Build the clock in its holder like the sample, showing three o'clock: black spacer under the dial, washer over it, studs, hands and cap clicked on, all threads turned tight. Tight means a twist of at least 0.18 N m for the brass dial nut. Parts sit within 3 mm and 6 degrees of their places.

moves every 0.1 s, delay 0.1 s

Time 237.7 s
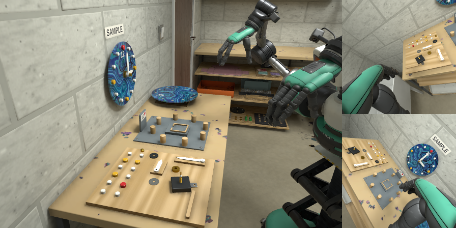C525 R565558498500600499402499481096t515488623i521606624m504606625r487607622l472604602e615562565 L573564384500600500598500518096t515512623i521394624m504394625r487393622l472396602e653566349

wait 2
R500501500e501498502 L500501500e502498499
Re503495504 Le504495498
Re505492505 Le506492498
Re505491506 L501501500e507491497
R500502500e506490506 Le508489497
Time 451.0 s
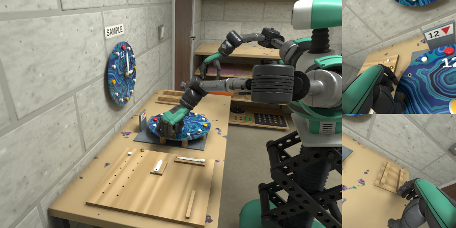C525 R551593563500600500413500550060t515509624i521584626m504585625r488585621l472587609e634552608 L501622460500600501593500536008t516468600i517433608m506457574r490459566l479461560e562549395

L501510497t501503508i500504500
L501499497t501504506i501503499l500500499
L491491493499501500500t501502504i501505498m500500497r500500497l501500497
L474488485499505500500t500499501i501506498
L459489477499509501500t500496499m500500497r500500497l501499497e503500495
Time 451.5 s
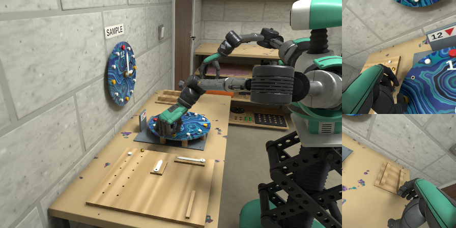C525 R550594563501600500413501550060t515509624i521584626m504585625r488585621l472587609e634552608 L497620458501600500594499535007t518469606i518438607m507457572r490459564l479461558e562549394

L449496472500511501500t500501501i500498501m500500502r500500502l500500502e501503498
L443502469500512500500r500500502l500500502e497509502
L441506468500513500500i499497501r500500502e493511508
L451513474500510500500m500500501r500500502l500500501
L469524484500506501500
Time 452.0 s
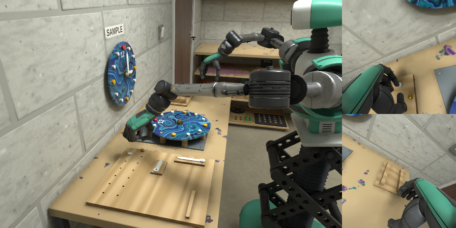C525 R550593563500600500413500550060t515509624i521584626m504585625r488585621l472587609e634551608 L470619443501600499599499514007t518469606i518437607m507457573r490459565l479461559e561552395

L486529492
L496523497
L500513500
L501506501
hold
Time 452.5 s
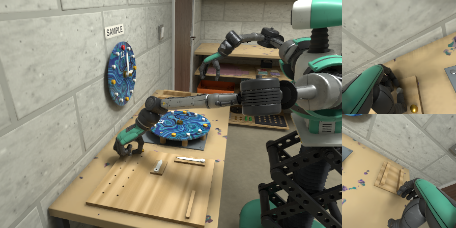C525 R550593563500600500413500550060t515509624i521584626m504585625r488585621l472587609e634551608 L464630440500600499599500511008t518469606i518437608m507457574r490459566l479461559e558558399

hold
L500500500
Lt500495500i501505500
hold
Li501505500
Lt500502500i500501500
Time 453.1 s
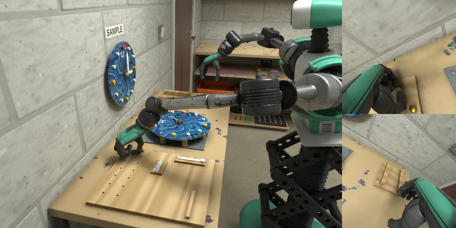C525 R550593563500600500413500550060t515509624i521584626m504585625r488585621l472587609e634551608 L464630440500600499599500511003t518466607i519441608m507457574r490459566l479461559e558558399

Lt500499498i500502498m500500499r500500499l500500499
Lt500496497i500504497m500500497r500500497l500500497
L500497500l501500497
L500492500t501495498i501505498m500500497r500500497
L501483500m500500497r500500497l501499498
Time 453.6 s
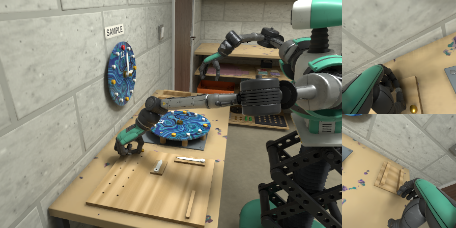C525 R550593563500600500413501550060t515509624i521584626m504585625r488585621l472587609e634551608 L464630440500600499599500511002t518466606i518441607m507457571r490460563l479461557e558558399

L501472500m500500497r500500497l501500498
L509468509t500497499i501504499m500500497r500500497l500500498e505485495
L523472524t499499499i500502499m500500497r500500497l500499498e506481495
L536483536500500500500t500498499m500499498r500499498e506484495
L542494542i500503498l500499500e503488499
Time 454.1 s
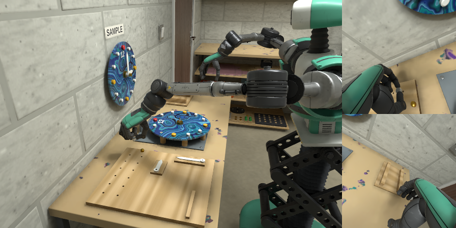C525 R550593562501600500413501550060t515509624i521584626m504585625r488585621l472587609e634551608 L470616446500600500599500511002t518466606i518441608m507457566r490460559l479460553e560552397

L543499543t500497499i501504498r499499499l500499500
L542503541m500500499r499499499l500499499
L533505533t500496498i501505498r500499498
L520511520m500499498r500499498l500500499
L509511509l500500499
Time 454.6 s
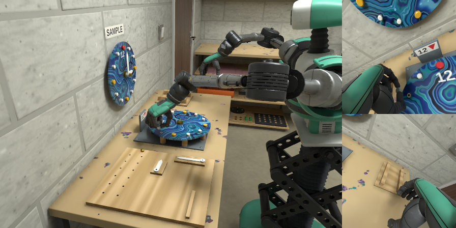C525 R550593563500600500413501550060t515509624i521584626m504585625r488585621l472587609e634551608 L490617466500600499599500511003t518466606i519442608m507456565r490458557l478459552e561548398

L503506503t501495498i501506497
Lm500500499r500499499
L500500500
Lt500496499i501504498
Lt499498499i500503499m500500502r500501501l501500501
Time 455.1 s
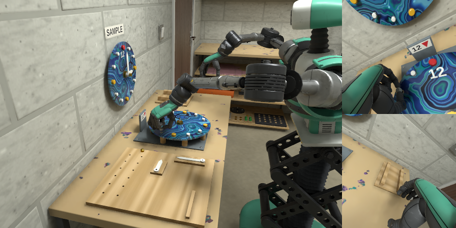C525 R550593563500600500413500550060t515509624i521584626m504585625r488585621l472587609e634551608 L491620467500600500599500511003t518466606i519442608m507455563r490457556l478459551e560549399

Lm500501503r500501502l501501502
L500501499t500498499m500501503r500501503
L500503500m500501502l500501502
L500505500
L500507500m500500501
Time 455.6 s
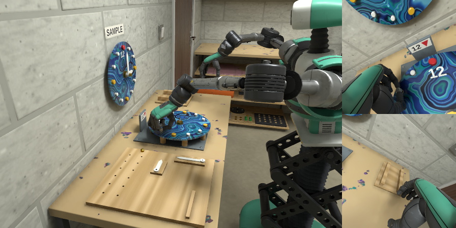C525 R550593563500600500413501550060t515509624i521584626m504585625r488585621l472587609e634551608 L491621468500600500599500511002t518466606i518442608m507456566r490458559l479460554e560550399

L500506500
hold
Lt500497499
Li501504498m500500499l500499499
Lr500500499
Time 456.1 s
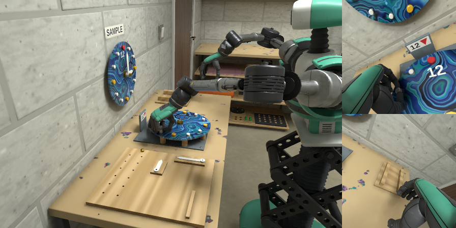C525 R550593563500600500413500550060t515509624i521584626m504585625r488585621l472587609e634551608 L491623468500600500599500511003t518466606i518442608m507456567r490458559l478460554e559550400

Lt500498499i500502499
Lt500499500i499500500m500500501r500500501l500501501
Lt500501500i500499500r500500501
Lt500502500i500498500
Lt500503500i500498500
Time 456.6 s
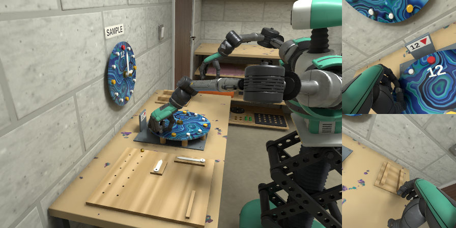C525 R550593563500600500413501550060t515509624i521584626m504585625r488585621l472587609e634551608 L491623468500600500599500511004t518467606i518441608m507456567r490458559l478460554e559550400

Lt500504500i499497500
Li499496500m500500501
Lt500501500m500500504r500501503l501500502
Li500498500m500500505r500501505
Lm500500505r500501505
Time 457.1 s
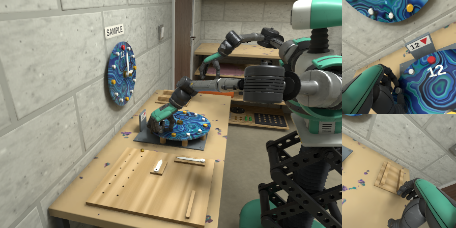C525 R550593563500600500413501550060t515509624i521584626m504585625r488585621l472587609e634551608 L491623467500600500599500511010t518471606i518436608m507456570r490459561l478460556e559551400

Lr500500502l500500502
L500499500r500500502
L499495500l500500502
L497490499m499500501e501493501
L493490499
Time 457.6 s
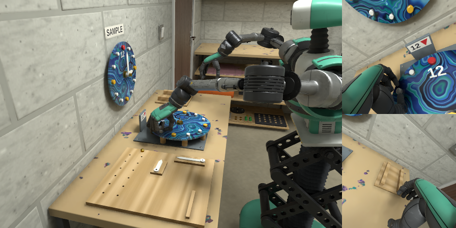C525 R550593563500600500413501550060t515509624i521584626m504585625r488585621l472587609e634551608 L491622467500600500599500511010t518471606i518435608m507456573r490460566l478460558e559550400

L488497500l500501501
L489505500
L496511500
L503514499501500501500
L506518498
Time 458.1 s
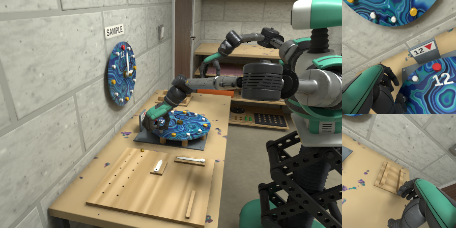C525 R550593563500600500413500550060t515509624i521584626m504585625r488585621l472587609e634551608 L487621468500600500599500511008t517469604i518435608m506456574r490460566l478461559e559550402

L504519497
L502518497499500499500t501505505
Lt501507507
Lt501508509
Lt501509510
L501510497t500507507i500501499
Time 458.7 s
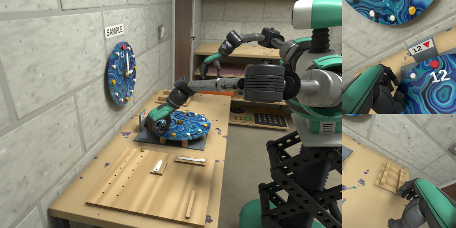C525 R551593563500600500413500550060t515509624i521584626m504585625r488585621l472587609e634552608 L488622468499600501599501511005t517466600i518435608m506456574r490460566l478461559e559551401

L501500497t500504506i500503499m500500499r500500499l501500499
L501488496t500501504i501506498m501500497r500500497l501500497e504493495
L501475494t500500502e505488492
L502472482500503501500t500501501i500499501m500500502r500500501l500500501e512490483
L503484463500508500500t500502501m500500502l500500502e520500466
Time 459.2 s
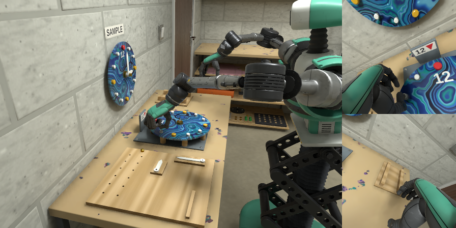C525 R549593563501600500413501550060t515509624i521584626m504585625r488585621l472587609e634551608 L488617466500600500599500511004t518467605i519440606m507457572r490460564l479461557e560548399

L502495446500511500500i499497501m500500502e528507456
L501500437500513500500m500500501l500500501
L502503434500514499500
L502503434500514499500
L502507440500513500500
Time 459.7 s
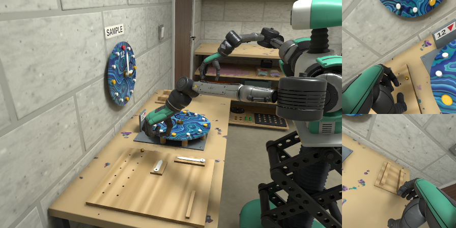C525 R550593562500600500413501550060t515509624i521584626m504585625r488585621l472587609e634551608 L489613439500600500600500491007t518469606i518437608m507457574r490460566l479461559e575553378

L502516449499510500500
L501524466499507500500
L500525485
L500519497
L500509500
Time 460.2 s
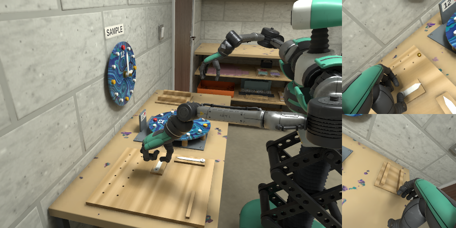C525 R550593562500600500413500550060t515509624i521584626m504585625r488585621l472587609e634551608 L490622417500600500597500476007t518469606i518437608m506457574r490460566l479461559e586560368

hold
hold
L501504500500499500500
L501510501500498500500
L500511501
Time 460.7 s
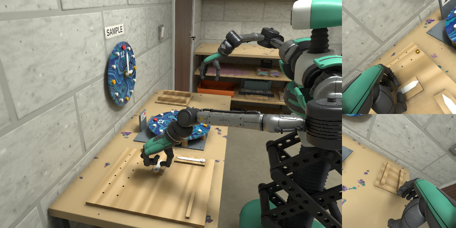C525 R550593563500600500413500550060t515509624i521584626m504585625r488585621l472587609e634551608 L490626416500600500597500477007t518469606i518437608m506457574r490460566l479461559e586561368

L500508500
L500504500
L500501500
hold
hold
L500501500
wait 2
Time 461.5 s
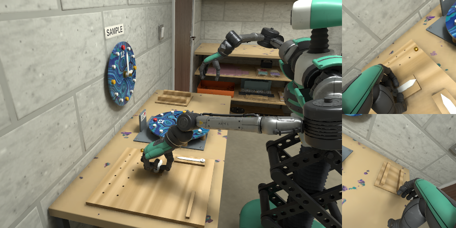C525 R550593563500600500413500550060t515509624i521584626m504585625r488585621l472587609e634551608 L490629417500600500597500478007t518469606i518437607m506457574r490460566l479461559e585561369

L500501500t500497500i500502501
Lt500495500i501504501
L501502500
Li501505500
Lt500502499i500501499
L501503499500500499500t500499498i500503498m500500498r500500499l500500499
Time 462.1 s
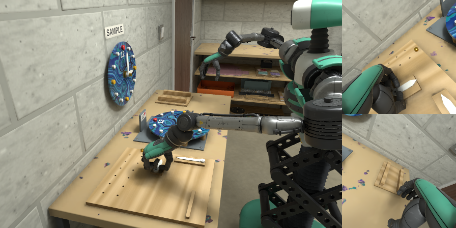C525 R550593563500600500413500550060t515509624i521584626m504585625r488585621l472587609e634551608 L490629417499600500597501478002t518465607i519440608m506457574r490460566l479461559e585561369

Lt500496497i500505497m500500497r500500497l501500497
Li500504499m500500497
L500501499t501494498i501505499m500500497r500500497l501499497
L500497499i501506498m500500497r500500497
L500491500m500500497l500500498
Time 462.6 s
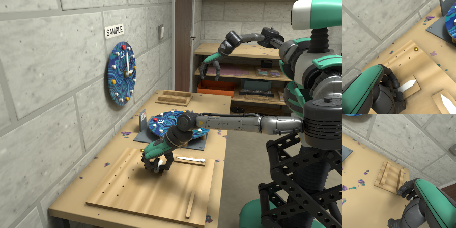C525 R550593563500600500413500550060t515509624i521584626m504585625r488585621l472587609e634551608 L490629417500600500597500477002t518466606i518441607m507457570r491460562l479460556e585561369

L500479500t500493497i501507497m500500497r499500497l500500498
L501469503
L505464516m500500497r500499497l500499498
L509467532e495489503
L513480547500501500500m500500497r500499498l500499498e488487508
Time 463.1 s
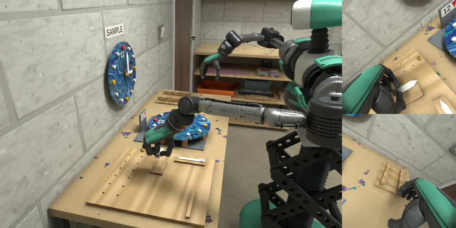C525 R550593562500600500413500550060t515509624i521584626m504585625r488585621l472587609e634551608 L491615421500600500597500478002t517466606i518441608m507456566r490459558l479460553e586560368

L515493556e482488515
L516500560e478488518
L516500560m500499499r500499499l500499499e475488522
L517499560e474487526
L517500560e474486529
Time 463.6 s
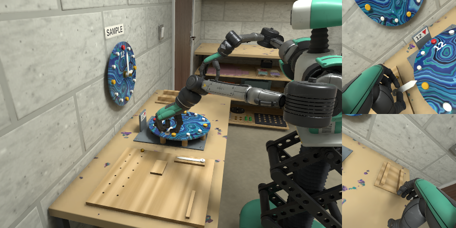C525 R550593563500600500413501550060t515509624i521584626m504585625r488585621l472587609e634551608 L499612451500600500597500477003t517466606i518441608m507456563r490458556l478458551e577553376

L517500560501501500500e474487533
L517500559e474489538
L516499556e477490538
L514500551e480492538
L510505536
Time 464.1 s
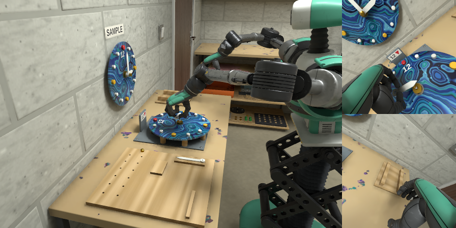C525 R550593563500600500413500550060t515509624i521584626m504585625r488585621l472587609e634551608 L508612482501600500597499476003t517466606i518441608m507456563r490458556l478458551e563547395

L506509519
L503506507
hold
L500499500
hold
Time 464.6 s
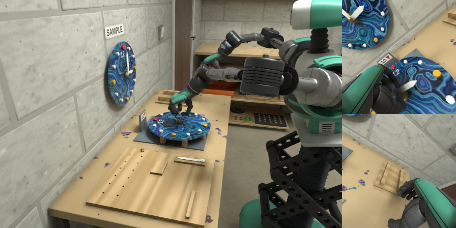C525 R550593562500600500413500550060t515509624i521584626m504585625r488585621l472587609e634551608 L511615490501600500597499476003t517466606i518441608m507456563r490458556l478458551e559547403

hold
L500501499502499502500
L501503498504497503500
L502508498504497502500
L501510499
L500509500
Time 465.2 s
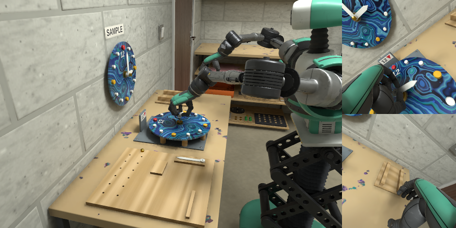C525 R550593563500600500413501550060t515509624i521584626m504585625r488585621l472587609e634551608 L511616489498600505598503479003t517466606i518441608m507456563r490458556l478458551e559548402

L500505500
L500502500
hold
hold
hold
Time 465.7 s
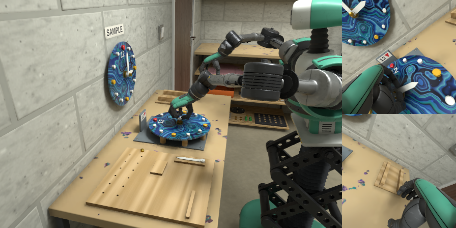C525 R550593563500600500413501550060t515509624i521584626m504585625r488585621l472587609e634551608 L511619489498600505598503479003t517466606i518441608m507456563r490458556l478458551e559549402

L500500499505500498500
L500499499511501497500
L500499498513501497500
L500499498513500497500
L500500498508500498500e505502491
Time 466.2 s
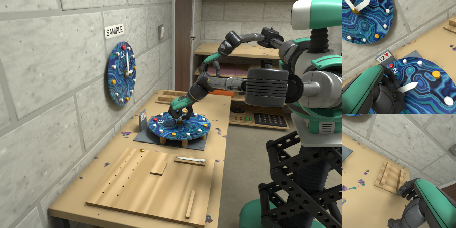C525 R550593563500600500413501550060t515509624i521584626m504585625r488585621l472587609e634551608 L511619490501599517598503479003t517466606i518441608m507456563r490458556l478458551e561552396

L500502499
hold
hold
hold
L500500499505500499500
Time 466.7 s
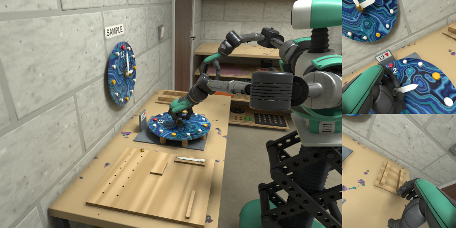C525 R550593563500600500413501550060t515509624i521584626m504585625r488585621l472587609e634551608 L511619490503597524598502479003t517466606i518441608m507456563r490458556l478458551e562553394

L500499499509500497500
L500499499512500497500
L500499499513500497500
L500499499513501496500
L500499499512501496500
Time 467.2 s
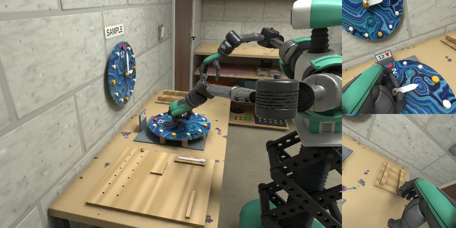C525 R550593563500600500413501550060t515509624i521584626m504585625r488585621l472587609e634551608 L511619490507592539598502479003t517466606i518441608m507456563r490458556l478458551e565556389

L500500499508500498500
hold
L500499500
hold
hold
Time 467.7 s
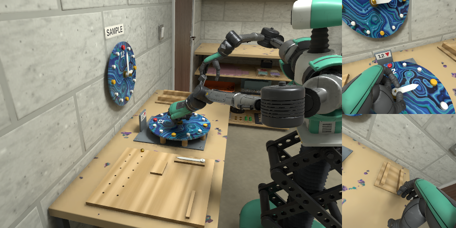C525 R550593563500600500413501550060t515509624i521584626m504585625r488585621l472587609e634551608 L511618490510586549598501479003t517466606i518441608m507456563r490458556l478458551e567559386

L500500501
hold
L500500501
hold
hold
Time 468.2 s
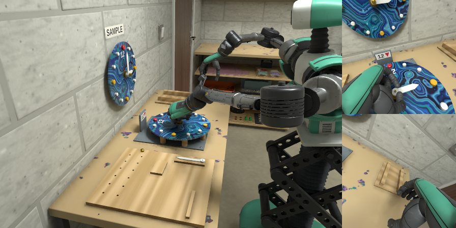C525 R550593563500600500413501550060t515509624i521584626m504585625r488585621l472587609e634551608 L511618490510586549598501479003t517466606i518441608m507456563r490458556l478458551e567559386

L500499500
hold
hold
hold
L500500500
L500501500
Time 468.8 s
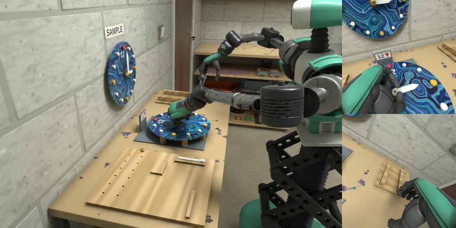C525 R550593563500600500413501550060t515509624i521584626m504585625r488585621l472587609e634551608 L511618490510586549598501479003t517466606i518441608m507456563r490458556l478458551e567558386

hold
L500501499
hold
L500501500
L500501500
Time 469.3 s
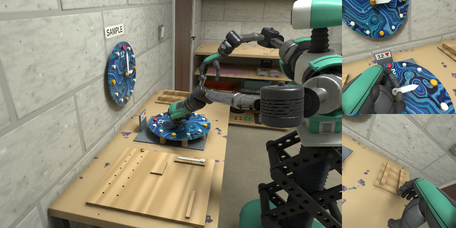C525 R550593563500600500413501550060t515509624i521584626m504585625r488585621l472587609e634551608 L511618490510586549598501479003t517466606i518441608m507456563r490458556l478458551e567559386

hold
hold
hold
L501501500
hold
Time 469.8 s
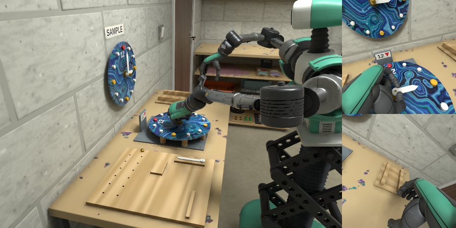C525 R550593563500600500413500550060t515509624i521584626m504585625r488585621l472587609e634551608 L511619490510587549598501479003t517466606i518441608m507456563r490458556l478458551e566559386

hold
L500499500
hold
hold
hold
L500500500502500500500
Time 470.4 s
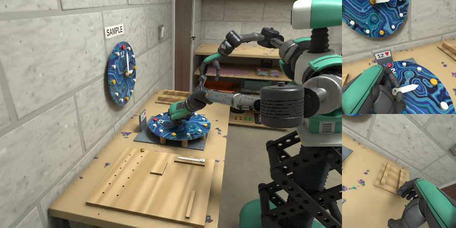C525 R550593563500600500413501550060t515509624i521584626m504585625r488585621l472587609e634551608 L511619490510586549598501479003t517466606i518441608m507456563r490458556l478458551e567559386

L500500499503500499500
L501501499503500499500
L500501500503500500500
L500501500
hold
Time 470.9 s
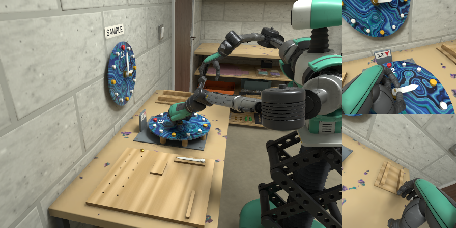C525 R550593563500600500413501550060t515509624i521584626m504585625r488585621l472587609e634551608 L511619490511584553598501479003t517466606i518441608m507456563r490458556l478458551e567560385

hold
Lt501497499i501504498
Lt501500500i500501500
Lt500501500i500499500
Lt500502500i500498500
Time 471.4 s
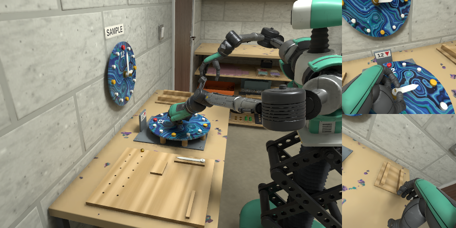C525 R550593563500600500413501550060t515509624i521584626m504585625r488585621l472587609e634551608 L511619490511584553598501479003t518466606i518442608m507456563r490458556l478458551e567560385

Lt499503500i499497500
Lt499503500i499495500m500501505r500502503l500501501
Lt500502500m500501506r500502506l501502505
Lm500500506l500502504
Lm500500506l501501505
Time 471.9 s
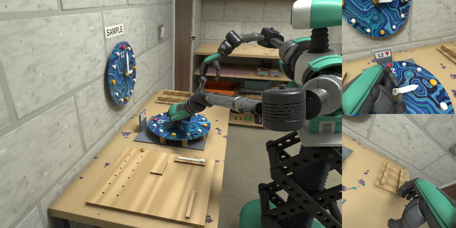C525 R550593563500600500413501550060t515509624i521584626m504585625r488585621l472587609e634551608 L511619490511584553598501479008t517470606i518436608m507457567r490460559l478459552e567560385

Lm500500505r500500502l500501504
L500496500r500500502l501500504
L500490500r500500502l500500502
L500487499499500500500r500500502l500500501
L501488499497500501500m500500501r500500502
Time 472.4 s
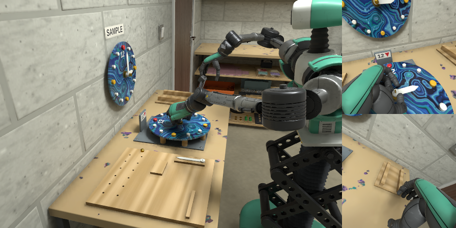C525 R550593563500600500413501550060t515509624i521584626m504585625r488585621l472587609e634551608 L511618490511584553598501479009t518470606i517436608m507457573r490460564l479461559e568560385

L500492499491500502500e496488507
L500498499481500503500e490482516
L499503498474500505500
L500506499470500506500
L500506499473500506500
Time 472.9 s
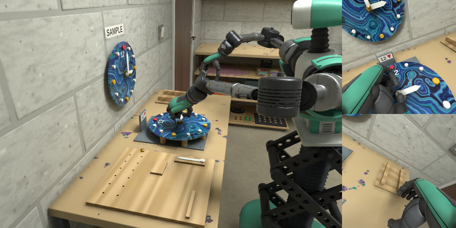C525 R550593562500600500413500550060t515509624i521584626m504585625r488585621l472587609e634551608 L511615489506595531598501479009t518470606i517435608m507457574r490460566l478461559e564553390

L499503499480500504500e489485527
L500502499488500502500
hold
hold
hold
